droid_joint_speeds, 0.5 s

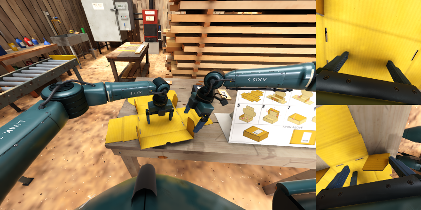R joints 112 50 -121 109 -70 64 -43, 425 -190 71, -5 22 -97, -100 -5 4, 110. L joints 87 2 -98 70 -91 81 -104, 485 -49 15, 1 0 -100, 13 -99 0, 109. Torso joints 314. Base. Camera 110 -7 450, 75 -6 -66, -9 -100 0

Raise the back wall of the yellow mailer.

[-0.04, -0.12, 0.06, -0.31, 0.14, 0.09, 0.09, 0.00, 0.00, 0.00, 0.00, 0.00, 0.00, 0.00, 0.00, 0.00, 0.000, 0.000, 0.000, 0.000]
